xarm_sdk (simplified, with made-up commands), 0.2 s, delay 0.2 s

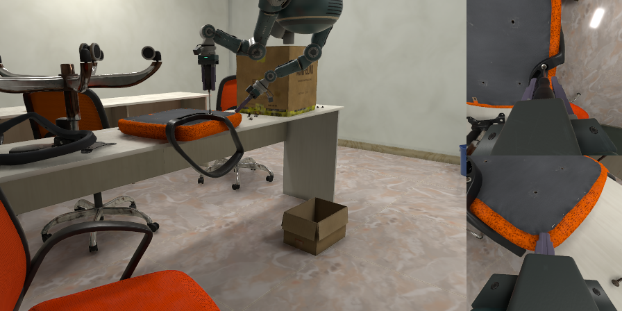R 305 131 832, 46 53 -71, 76 -65 0, 0. L 240 354 959, 0 0 -100, -92 -40 0, 30. Camera -1031 1351 1075, 72 -64 -25, -67 -74 -1
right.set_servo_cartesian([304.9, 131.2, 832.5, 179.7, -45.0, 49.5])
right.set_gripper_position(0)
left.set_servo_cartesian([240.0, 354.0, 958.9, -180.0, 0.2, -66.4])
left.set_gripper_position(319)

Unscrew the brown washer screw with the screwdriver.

right.set_servo_cartesian([304.3, 131.0, 821.6, 179.7, -43.9, 49.5])
left.set_servo_cartesian([239.7, 353.7, 958.9, -179.7, -0.1, -13.0])
left.set_gripper_position(3)
